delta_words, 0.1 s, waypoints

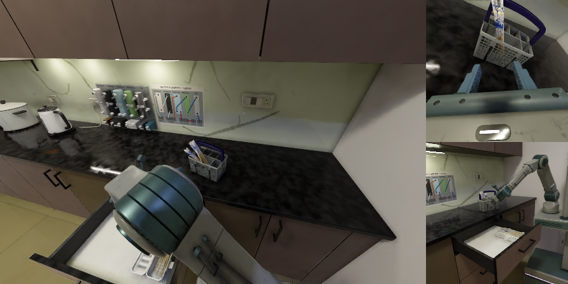R -175 468 479, 56 36 74, 79 -51 -34, 57. Base. Camera 1469, 0 54 84, 100 0 0

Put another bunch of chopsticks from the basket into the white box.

R right 24 up 10 away 46 tipaway 10 ccw 4 tipright 5 B500500500
